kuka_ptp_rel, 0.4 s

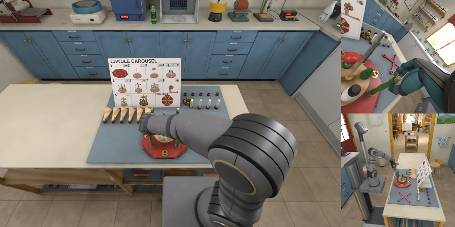R joints -65 6 -19 128 -42 67 131, 345 124 167, 5 -9 -99, 49 -87 10, 24, tips 12 21 105, 20 58 105, 5 58 105. Torso joints 576. Base. Head 0 52. Camera 15 159 721, 62 0 -78, 0 -100 0

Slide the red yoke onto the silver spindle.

PTP_REL {A1 1.52, A2 -7.30, A3 -0.68, A4 -2.30, A5 -0.73, A6 4.41, A7 -10.26}
GRIP(24.0)
